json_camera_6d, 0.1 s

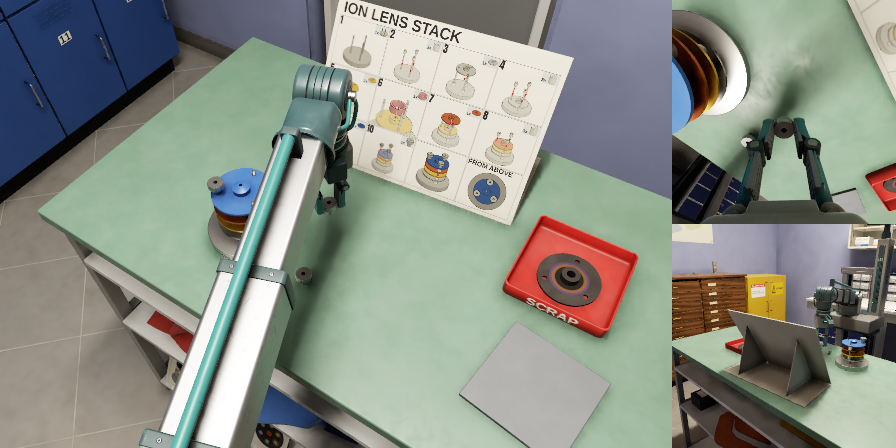R -12 -40 988, 3 62 78, 93 -31 22, 25. Camera 845, -3 -62 -78
{"arm": {"position": [-0.012, -0.040, 0.988], "rotation": [-0.378, -0.719, 0.583, 0.925, -0.311, 0.216], "gripper": 0.025}}

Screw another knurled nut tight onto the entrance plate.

{"arm": {"position": [-0.027, -0.061, 0.956], "rotation": [-0.785, -0.472, 0.402, 0.619, -0.625, 0.476], "gripper": 0.000}}
